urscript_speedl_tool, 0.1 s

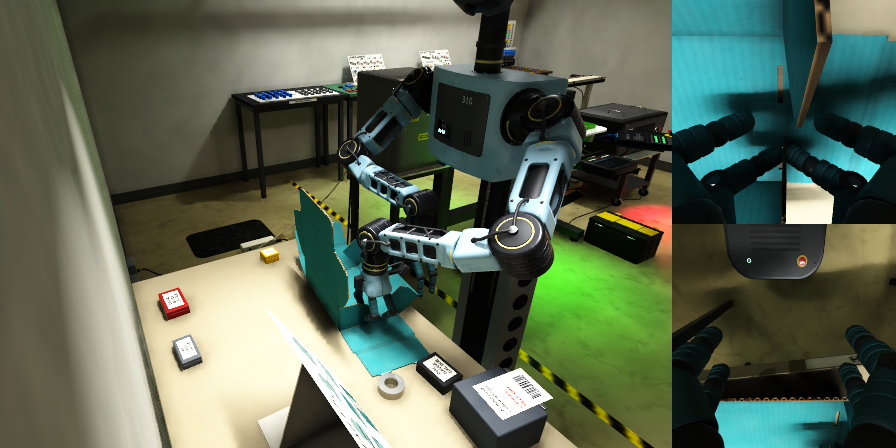R 206 652 945, 0 100 0, 39 0 -92, 101, tips 19 -58 131, 19 59 131, -19 59 131, -19 -59 131. L 84 665 808, 0 100 0, 39 0 -92, 41, tips 19 29 113, 19 -28 112, -19 -7 121, -19 7 121. Base. Camera 689, 0 46 89, 100 1 0

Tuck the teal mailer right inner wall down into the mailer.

speedl(in_tool([-0.080, -0.004, -0.029, 0.07, -0.14, -0.01]), a=5) # right
rq_move(26) # right
set_thumb([0.000, 0.000, 0.000]) # right
set_index([0.000, 0.000, 0.000]) # right
set_middle([0.000, 0.000, 0.000]) # right
set_ring([0.000, 0.000, 0.000]) # right
speedl(in_tool([0.000, 0.000, 0.000, 0.00, 0.00, 0.00]), a=5) # left
rq_move(162) # left
set_thumb([0.000, 0.000, 0.000]) # left
set_index([0.000, 0.000, 0.000]) # left
set_middle([0.000, 0.000, 0.000]) # left
set_ring([0.000, 0.000, 0.000]) # left
set_base([0.000, 0.000, 0.00])
